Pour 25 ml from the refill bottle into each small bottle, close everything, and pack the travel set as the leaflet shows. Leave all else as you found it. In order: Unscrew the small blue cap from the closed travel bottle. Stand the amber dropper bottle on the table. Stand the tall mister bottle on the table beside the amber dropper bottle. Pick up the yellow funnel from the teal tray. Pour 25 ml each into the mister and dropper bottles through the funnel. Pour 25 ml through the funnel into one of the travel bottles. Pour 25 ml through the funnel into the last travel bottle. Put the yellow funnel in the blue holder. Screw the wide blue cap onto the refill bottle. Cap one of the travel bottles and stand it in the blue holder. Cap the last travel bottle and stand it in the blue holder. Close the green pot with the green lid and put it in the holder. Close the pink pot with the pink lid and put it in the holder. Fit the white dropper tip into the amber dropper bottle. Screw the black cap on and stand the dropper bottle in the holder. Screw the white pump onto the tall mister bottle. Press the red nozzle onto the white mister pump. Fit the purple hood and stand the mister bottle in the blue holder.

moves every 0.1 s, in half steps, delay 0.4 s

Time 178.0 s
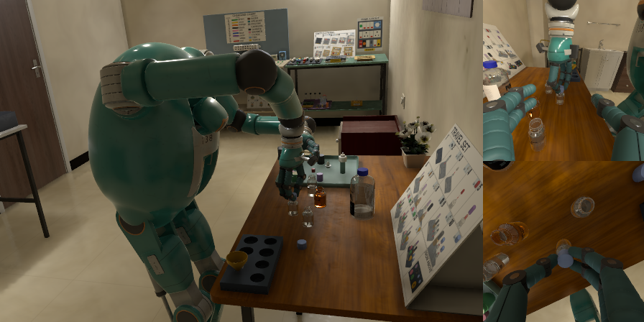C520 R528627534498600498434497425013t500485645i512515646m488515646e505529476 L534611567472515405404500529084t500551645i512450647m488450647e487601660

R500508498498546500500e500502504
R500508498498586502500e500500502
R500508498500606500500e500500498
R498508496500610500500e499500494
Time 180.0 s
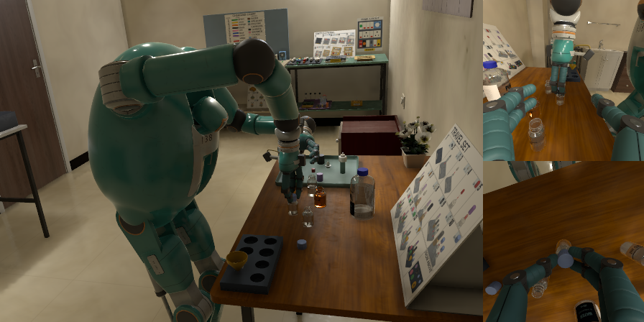C520 R527629533502600503555496583013t500485645i512515646m488515646e505523477 L534611568472515405404500529084t500551645i512450647m488450647e486601660

R502508500498610500500e504500516
R502508500500610500500e504498518
R502508500500610500500e502500516
R502508498500612500500e502502514
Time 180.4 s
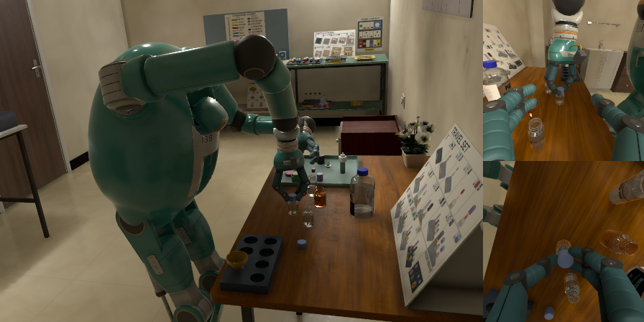C520 R527629534504600501599496516013t500485645i512515646m488515646e505522480 L534611568472515405404500529084t500551645i512450647m488450647e486602660

R502508498500610500500e503500512
R500508498500602502500e503500512
R500508498498564502500e503502508
R500508498498524500500
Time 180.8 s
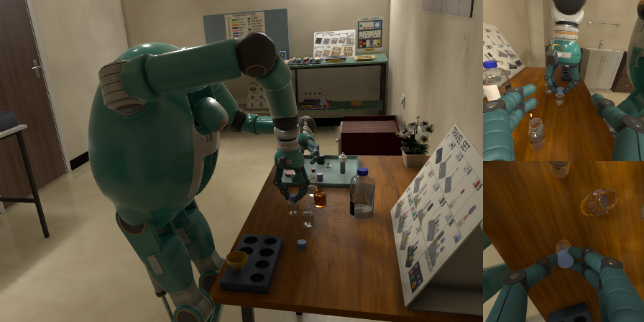C520 R527629534503600498579496439013t500485645i512515646m488515646e506521483 L534611568472515405404500529084t500551645i512450647m488450647e487601660

R498508498500506500500
hold
R498506498 Lt500493500i500503500m500504500
R498496496500494500500 Lt500485500i500511500m500511500
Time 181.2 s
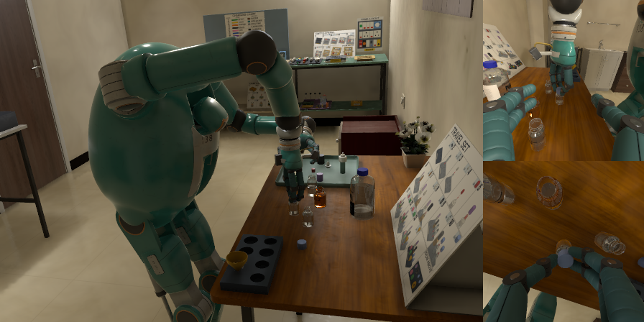C520 R528629534501600496523496403013t500485645i512515646m488515646e506520485 L534611568472515405404500529084t500551645i512450647m488450647e487601660

R498482496500484502500 L500500500498500498500t500487500i500511500m500511500
R496470498500462502500 Li500511500m500512500
R494464499500438502500 L500502498500500502500t500497500i500511500m500511500
R491470495500416504500e492484481 L494504487t500496500i500505500m500505500
